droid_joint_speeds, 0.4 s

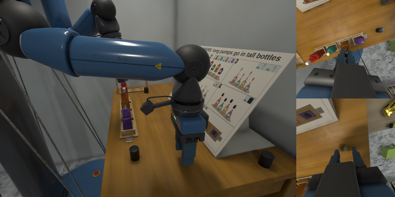R joints 13 8 75 0 -83 -7, 467 -303 38, 0 0 -100, -10 -100 0, 41. L joints -47 -3 113 -3 -101 18, 333 -44 180, 14 -8 -99, -49 -87 0, 12. Torso joints 783. Base. Camera 341 -562 315, 14 91 -40, 98 -18 -5

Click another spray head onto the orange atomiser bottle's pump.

[0.00, 0.00, 0.00, 0.00, 0.00, 0.00, 0.56, -0.03, -0.01, -0.05, -0.02, 0.05, 0.05, 1.00, 0.000, 0.000, 0.000, 0.000]
